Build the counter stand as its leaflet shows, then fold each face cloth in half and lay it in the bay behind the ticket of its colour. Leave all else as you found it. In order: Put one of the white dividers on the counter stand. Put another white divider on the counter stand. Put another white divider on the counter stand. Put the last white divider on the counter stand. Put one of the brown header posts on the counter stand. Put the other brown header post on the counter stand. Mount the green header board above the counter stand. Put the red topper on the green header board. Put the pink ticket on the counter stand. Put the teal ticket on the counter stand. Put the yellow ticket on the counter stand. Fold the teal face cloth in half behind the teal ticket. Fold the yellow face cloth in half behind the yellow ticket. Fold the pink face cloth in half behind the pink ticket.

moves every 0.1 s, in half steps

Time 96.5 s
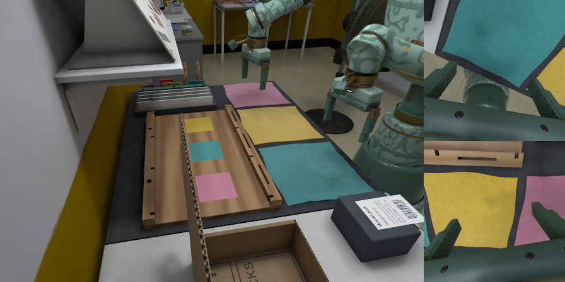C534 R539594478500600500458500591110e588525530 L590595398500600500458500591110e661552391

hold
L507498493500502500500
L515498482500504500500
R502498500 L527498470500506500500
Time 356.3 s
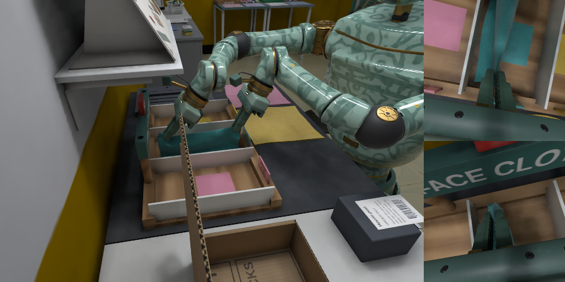C534 R467604406439579489483500598006e523560480 L517604414456590492483500599005e588572365

R497514520501500496500e498498514 L499512520
R499514518 L499514520500500498500
R499512520500500498500 L497514520
R497516520503500496500 L497514520500500498500
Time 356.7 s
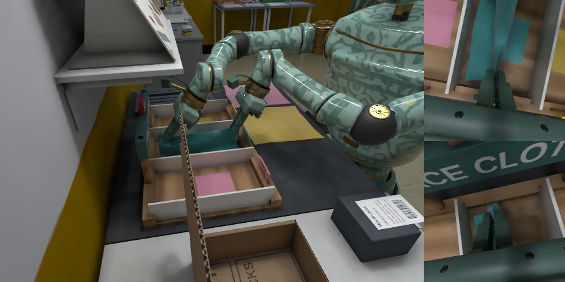C534 R466608411441580490483500598006e523561484 L517607418457590492483500599005e587573369

R498514516501500496500 L499514518500500498500
R498508510500500498500 L500508512
hold
hold
R502498500
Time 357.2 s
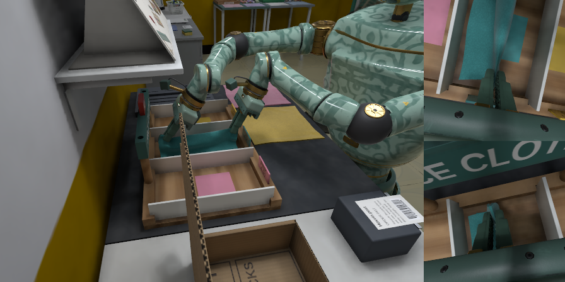C534 R466610412442581490483500598006e523561486 L516609420458590493483500599005e586574372

R502500502 L502500500
R500504510500500498500 L501506508
R498512516 L500512516500500498500
R497514518500500498500 L497514520
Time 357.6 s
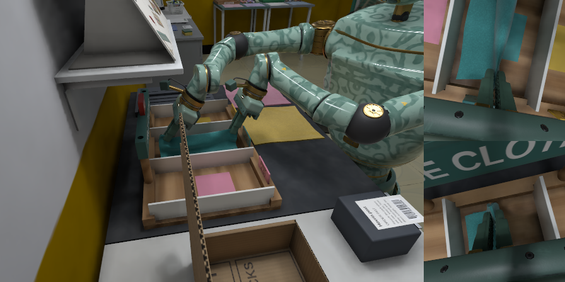C534 R465611414443582490483500598006e523562487 L516611422459591493483500599005e586574373

R497516520501500496500 L497514520500500498500
R497516520501500496500 L499514518500500498500
R497516518501500496500 L499516518500500498500
R499514518501500496500 L499516520500500498500
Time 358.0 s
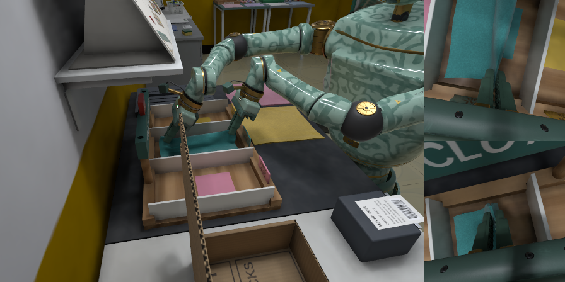C534 R465615418446583490482500598006e522564490 L515615426460592493483500598005e585576378

R497514520501500496500 L499516520500500498500
R497514520 L497514518500500498500
R497516518501500496500 L497514518502500498500
R500516516 L500516516502500498500
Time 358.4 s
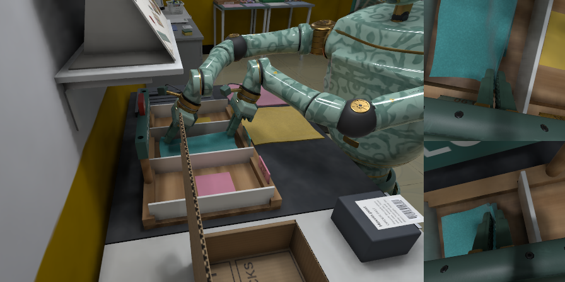C534 R464619422448585491482500598006e523565493 L515618430462592493483500598005e585577383

R500514514500500498500 L500514516500502498500
R498508512500500498500 L500510514
R499504508500500498500 L499506508500500498500
R501502504 L499502504
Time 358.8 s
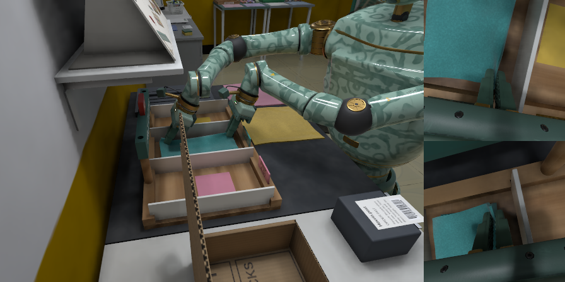C534 R464621425449586491482500598006e523566495 L514621433464593494483500599005e585577386

hold
L502498500
R500500500
R500500500500500500512 L502498500500500500513
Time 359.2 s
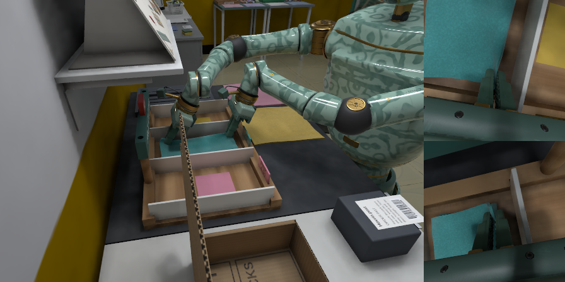C534 R463622425449586491482500598008e523567495 L514621433464593494483500599005e585577386

hold
hold
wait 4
R502494500 L502494500
R502488502 L502488500500500502500
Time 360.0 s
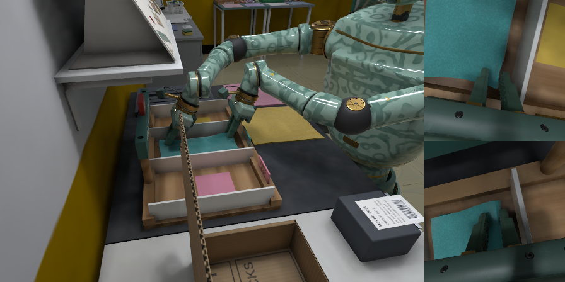C534 R464621425450586491482500598018e523566495 L514621433464593494483500599018e585577386

R503480505 L502482500500498502500
R503476505 L504478501
R504474503 L504476503
R504474501 L504474503
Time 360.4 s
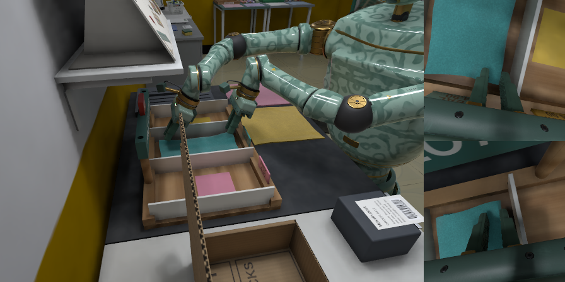C534 R464617426449586491482500598018e523564496 L515616433463593493482500598018e585575386

R506474501500502500500 L506472503
R506472503 L506472501
R504472501 L504474501
R504476501 L504476501
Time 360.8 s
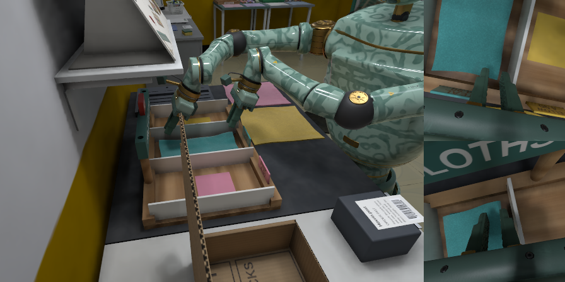C534 R465611426449586491483500599018e522562497 L515610434463593493482500598018e584572385

R504482501 L504482501
R504486501 L504488499
L502492500
hold
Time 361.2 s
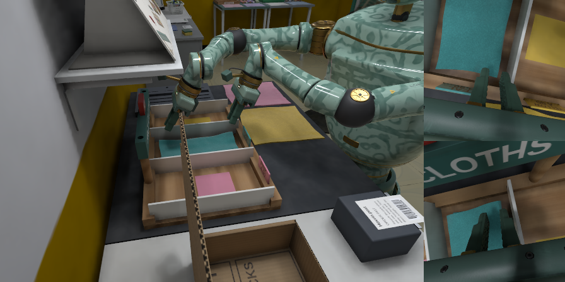C534 R465608426449586491483500599018e522561497 L516608434463593493482500598018e584571385

hold
hold
R508490499500500498504 L510490500500500500504
R518480501501500496511 L520480499500500498511
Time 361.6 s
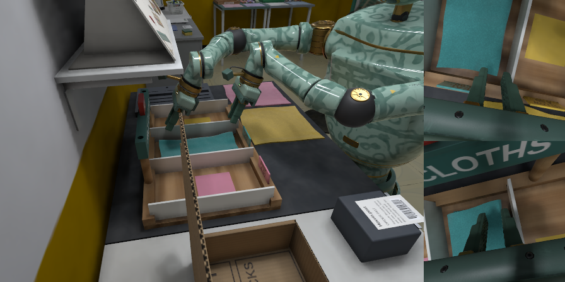C534 R466607426450586491483500599029e522560497 L517606434463593493482500598029e584571385

R530468501503500492500 L531470499501500494500
R538464500503498490505e500470502 L540466500502500490505
R547472497502498488500 L547476495502500490500
R551484498502500484503 L552488494502500488503
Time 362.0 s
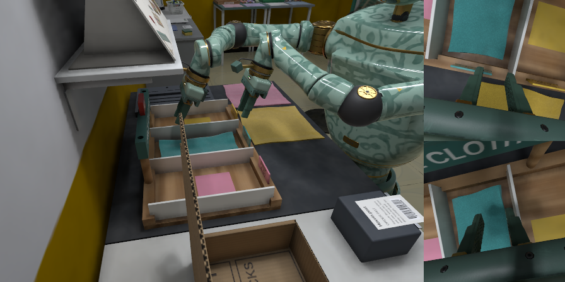C534 R475601426457590492482500598037e522555498 L526601433469595495483500598037e584567380

R553494496505500483500 L556496494502500486500
R557498495505500483500 L558498493502500486500
R560498493503502482500 L560498491502500488500
R560498491503500482505 L562498491502500486504
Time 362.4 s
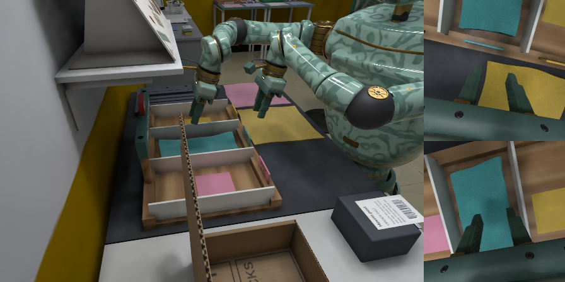C534 R488600424469595495483500598042e522552497 L539600431478597497483499598041e585565373

R562500491505500483500 L562500489500500486500e507490471
R564500492505500483500 L563500487500500486503
R565498488503500482500 L565500486502500486500
R567500488503500482504 L567500486502500486500
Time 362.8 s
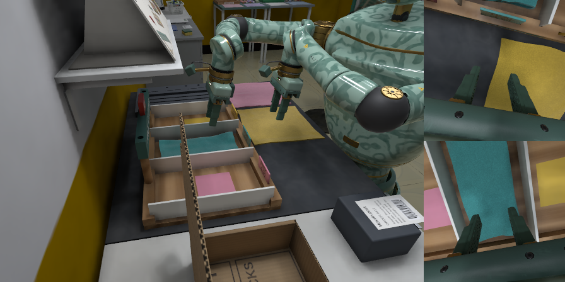C534 R502600422482598497482500598046e523550495 L553600428487599498483500599044e586562366

R569500486503500482500 L567500484502500486500
R569498486505500483500 L567500484502500486504e511490467
R567498484505500483500 L568500482502500486500e513494470
R561500485502500484503 L563500483502500488500e513492470
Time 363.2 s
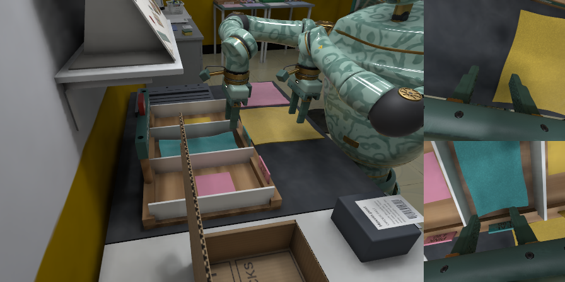C534 R516600418494600499482499598049e523547491 L567600424495600499483500599048e589560358

R548500489502500488500 L550500488502500490500e510492477
R535500493502500490500 L536500491e506496485
R519498495 L519500495501500496500
hold
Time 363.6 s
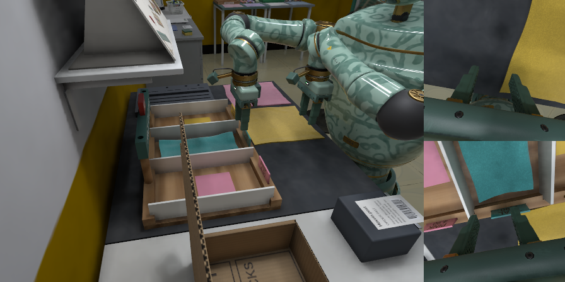C534 R523600417500600500482500598049e523546489 L574600423499600500483500599048e590559354

hold
hold
hold
B500499500
B496496500
